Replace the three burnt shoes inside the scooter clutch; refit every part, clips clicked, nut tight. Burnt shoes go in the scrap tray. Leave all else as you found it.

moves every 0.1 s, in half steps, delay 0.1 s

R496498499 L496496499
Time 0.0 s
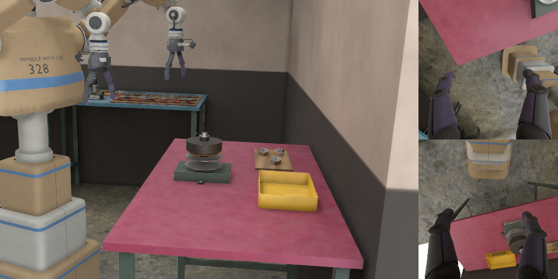C514 R416566624500600500538500593126t500426646i500574647e388481578 L468556726500600500463500407126t500575646i500426647e429474687

B502499498
B506496494
B512492487
R499498494 B519488480
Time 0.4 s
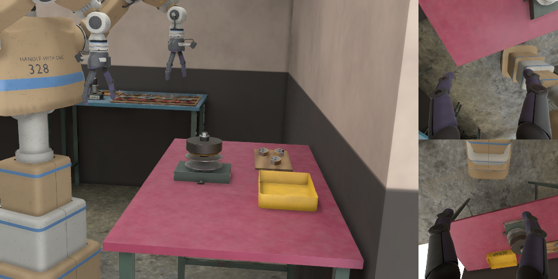C514 R416566621500600500539500592126t500426646i500574647e388482575 L471556722500600500461500408126t500575646i500426647e431474683

B525484474
B531480469
B535477464
B538475460
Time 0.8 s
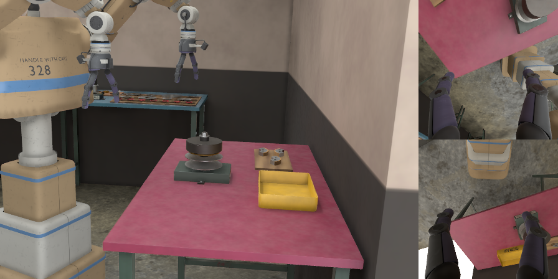C514 R422566602500600500547500588126t500426646i500574647e390482559 L485556698500600500453500412126t500575646i500426647e442474664

B541473457
B544470454
B545469453
B545470453
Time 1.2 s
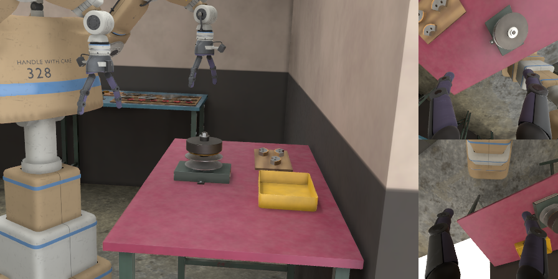C514 R427566571500600500560500580126t500426646i500574647e389481537 L504556657500600500440500420126t500575646i500426647e455474633

B544471454
B542472456
B539474459
B535476462
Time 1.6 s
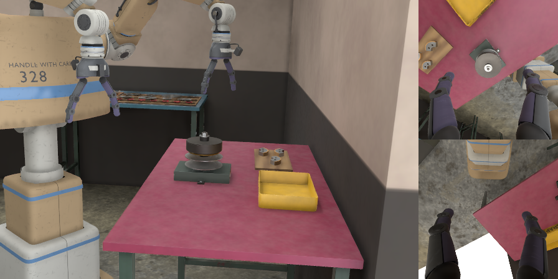C514 R428566548500600500568500573126t500426646i500574647e386481515 L514556624500600500432500427126t500575646i500426647e464474602

B532479466
B527482472
L498498499 B521487479
B515490485
